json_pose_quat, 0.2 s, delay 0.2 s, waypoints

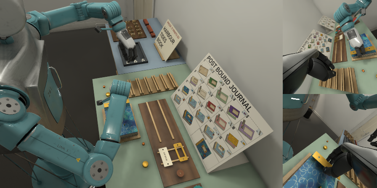R 400 -31 73, 0 0 -100, -1 100 0, 19, tips 15 29 124, 21 63 126, 4 64 125. L 493 111 208, 0 0 -100, -56 83 0, 5, tips 15 -37 124, 21 -57 126, 4 -57 125. Base. Camera 368 -622 781, 17 65 -74, 97 -25 1
{"right": {"position": [0.400, -0.031, 0.073], "rotation": [0.000, 0.003, -1.000, -0.002], "gripper": 0.019, "thumb": [0.015, 0.029, 0.124], "index": [0.021, 0.063, 0.126], "middle": [0.004, 0.064, 0.125]}, "left": {"position": [0.493, 0.111, 0.208], "rotation": [0.002, 0.295, -0.956, 0.001], "gripper": 0.005, "thumb": [0.015, -0.037, 0.124], "index": [0.021, -0.057, 0.126], "middle": [0.004, -0.057, 0.125]}, "base": [0.000, 0.000, 0.000]}

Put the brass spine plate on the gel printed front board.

{"right": {"position": [0.400, -0.031, 0.065], "rotation": [0.006, 0.008, -1.000, -0.007], "gripper": 0.005, "thumb": [0.016, 0.041, 0.121], "index": [0.020, 0.055, 0.124], "middle": [0.004, 0.061, 0.124]}, "left": {"position": [0.494, 0.111, 0.209], "rotation": [0.002, 0.299, -0.954, -0.001], "gripper": 0.004, "thumb": [0.015, -0.038, 0.124], "index": [0.021, -0.057, 0.125]}}
